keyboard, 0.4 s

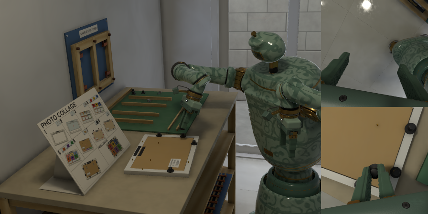R 57 698 1655, -39 91 -13, -33 0 95, 13. L 405 660 1311, -1 100 0, -4 0 100, 86. Base. Camera 791, -2 35 94, 100 6 0

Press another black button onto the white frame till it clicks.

R> d13 f6 s118 q25 x13
